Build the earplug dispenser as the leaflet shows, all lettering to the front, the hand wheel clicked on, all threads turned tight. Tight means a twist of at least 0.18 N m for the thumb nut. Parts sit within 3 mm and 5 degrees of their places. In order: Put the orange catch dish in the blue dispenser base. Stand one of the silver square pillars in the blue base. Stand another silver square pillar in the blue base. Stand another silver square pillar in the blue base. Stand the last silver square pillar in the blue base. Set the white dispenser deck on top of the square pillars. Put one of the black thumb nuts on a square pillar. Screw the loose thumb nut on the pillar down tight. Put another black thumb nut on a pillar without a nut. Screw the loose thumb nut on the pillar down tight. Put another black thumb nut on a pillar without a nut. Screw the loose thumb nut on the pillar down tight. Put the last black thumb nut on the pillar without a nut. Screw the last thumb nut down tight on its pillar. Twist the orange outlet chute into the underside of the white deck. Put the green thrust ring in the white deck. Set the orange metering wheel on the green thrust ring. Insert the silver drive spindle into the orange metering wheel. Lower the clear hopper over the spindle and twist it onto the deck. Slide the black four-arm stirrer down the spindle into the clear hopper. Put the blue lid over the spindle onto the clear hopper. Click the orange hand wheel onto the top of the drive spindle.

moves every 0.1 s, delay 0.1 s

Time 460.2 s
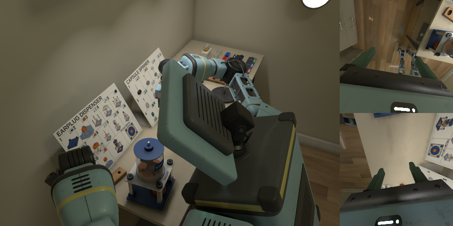C538 R501700501500600500402500522068e570661525 L451675356500600500542500591110e488617288

R515519548500498500500
R515519548501498500500
R516519548501498500500
R516519548500498500500
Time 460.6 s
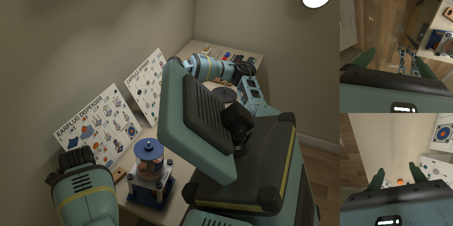C538 R508708522500600500402500518068e582666527 L451675356500600500542500591110e488617288

R515519548500498500500
R516520548501498500500
R516520547501498500500e509503500
R516519547
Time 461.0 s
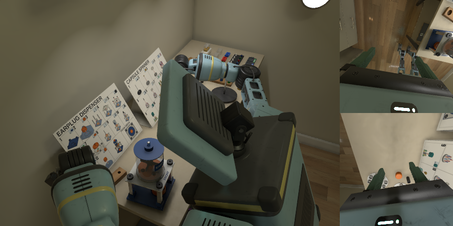C538 R515718546501600500401501515068e589670527 L451675356500600500542500591110e488617288

R515518548500498501500
R515519548
R515520547501498500500
R513523544501498500500
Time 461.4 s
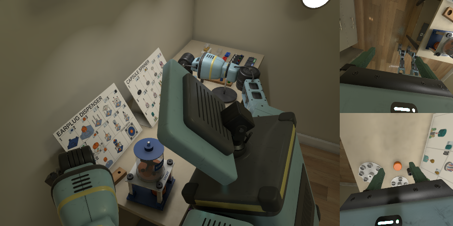C538 R522726567500600499401500512068e588672528 L451675356500600500542500591110e488617288

R512528538501498500500
R507536523
R502541509
R499534501
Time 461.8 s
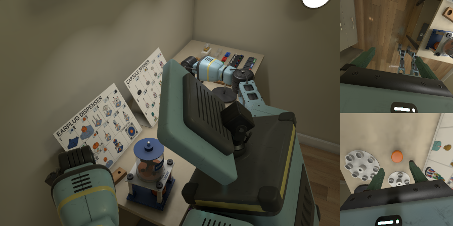C538 R525741578500600500401500511068e583677528 L451675356500600500542500591110e488617288

R499522499
R500511499
hold
hold
